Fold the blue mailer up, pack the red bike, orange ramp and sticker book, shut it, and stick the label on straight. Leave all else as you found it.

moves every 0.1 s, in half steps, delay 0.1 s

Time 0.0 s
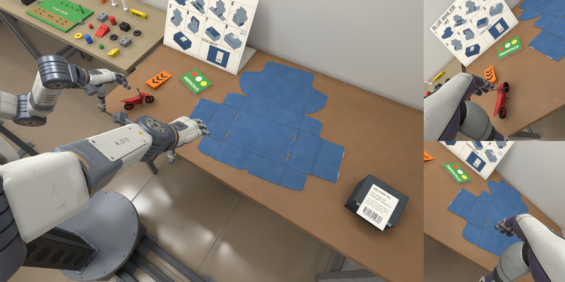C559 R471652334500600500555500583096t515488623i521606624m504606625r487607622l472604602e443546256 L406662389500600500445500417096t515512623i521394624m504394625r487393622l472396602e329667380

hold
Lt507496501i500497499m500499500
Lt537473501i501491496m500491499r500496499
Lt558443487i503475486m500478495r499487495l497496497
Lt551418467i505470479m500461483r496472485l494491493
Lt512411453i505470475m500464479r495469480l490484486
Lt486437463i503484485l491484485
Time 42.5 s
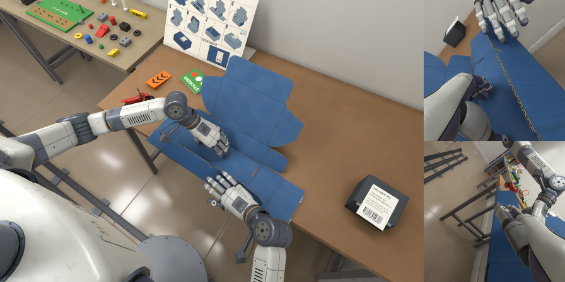C559 R503698306499592539423474558028t556604574i527643597m505650606r483628613l460623585e509674198 L486699356508599510416501554080t514501624i520405625m504407625r487405622l473404606e384659354

R519478416480504508500r499506496e512460439
R529470418478502505500r499507494e525454444 Lt501496500i501502500
R543456428476500505500r500509492e540450460 Lt501493500i501503500m500501500
R556442443477498503500r500509492 Lt501492501i501504501
R569430460475498501500r500508492 Lt501494501i501504501
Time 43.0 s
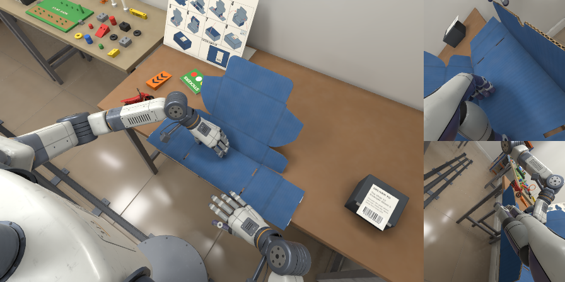C559 R508691285495597525425480563029t556604574i527643597m505653602r483636606l460623585e513664184 L486699356508599510416501554081t514501624i520405625m504406625r487405622l473404606e384659354

R577422477476498499500 Lt501495501i501503501
R583420488476498499500r500502497 Lt501496500
R581428512477496501500 Lt501497500m500499500
R579440542479496501500 Li501502500
R568454563483496502500 Lt501498501
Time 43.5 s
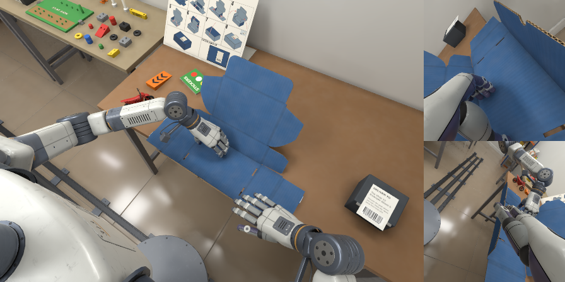C559 R526673279494600506424492565029t556604574i527643597m505653602r483644598l460623585e532651189 L486699356508599510416501554080t514501624i520405625m504407625r487405622l473404606e384659354

R555468564487498501500
R534482549493498503500
R518492529
hold
Lt501498500
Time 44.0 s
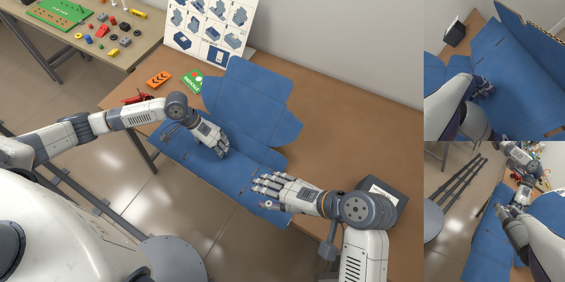C559 R537665290492600497423496563029t556604574i527643597m505653602r483644597l460623585e545646206 L486699356508599511416501554081t514502624i521405625m504406625r487405622l473404606e384659354

hold
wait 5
Rt503498501i500499502
Rt519481512i498491511m500494507r500498502
Rt521452530i496482517m500480516r502490510l502497504
Rt500424544i495473521m499468518r503478518l505492510
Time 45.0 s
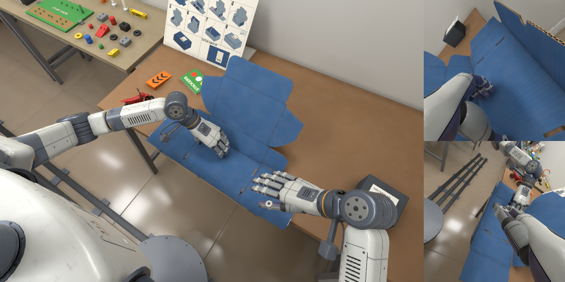C559 R537665290493600497423496563031t561601576i527642599m505652603r483644598l460623585e545646206 L486699356508599510416501554081t514502624i520405625m504406625r487405622l473404606e384659354

Rt457409540i496473517m499464515r504469520l509484515
Rt446428522i498481510m500475509r503478512l509484513
Rt457457505i499490504m500485504r502483507l506490508
Rt481480497l503497502
Rt489492497l501499501
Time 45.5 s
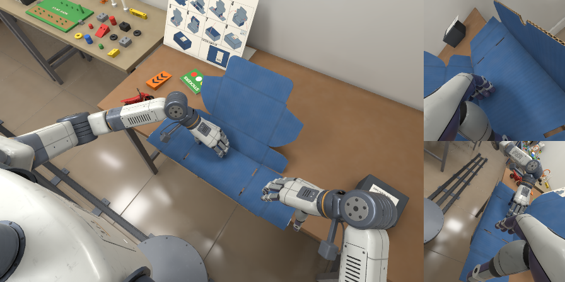C559 R537665290493600497423496563096t526495625i521606624m504610625r487612620l471606601e545646206 L486699356508599510416501554081t514502624i520405625m504406625r487405622l473404606e384659354

Rt493497499
R505504505
R520518511
R541536518498502500500
R564556525
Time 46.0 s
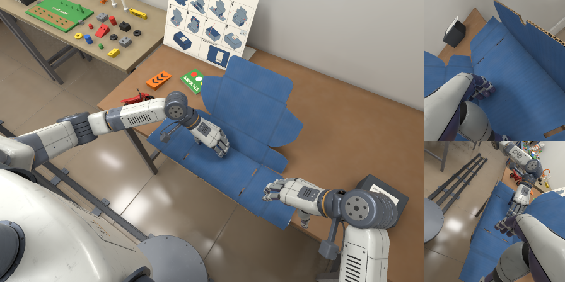C559 R538666290493600497423496563096t515488623i521605624m504607625r487607622l472604602e545646206 L486699356508599511416501554081t514502624i520405625m504406625r487405622l473404606e384659354

R579568530500502500500
R585574534
R583574539500502500500
R580566555
R574556572498502500500
